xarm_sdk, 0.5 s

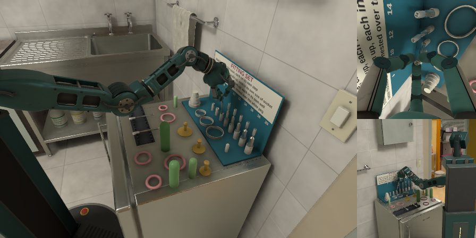R 604 486 166, 33 32 -89, -90 -17 -40, 9, tips 0 -12 151, 12 7 152, -11 6 152. Base. Camera 600 -256 588, -19 77 -61, 97 25 2
arm.set_servo_cartesian([604.3, 485.5, 165.5, -156.0, 13.3, -73.2])
arm.set_gripper_position(52)
arm.move_thumb(0.0, -12.4, 151.5)
arm.move_index(12.1, 7.0, 152.5)
arm.move_middle(-10.5, 6.1, 152.4)
base.move(0.0, 0.0, 0.0)

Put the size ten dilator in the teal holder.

arm.set_servo_cartesian([614.5, 507.3, 150.2, -155.9, 13.3, -73.2])
arm.set_gripper_position(0)
arm.move_thumb(0.0, -11.8, 151.2)
arm.move_index(8.1, 4.5, 150.5)
arm.move_middle(-6.1, 3.4, 150.5)
base.move(-0.1, 0.0, 0.0)
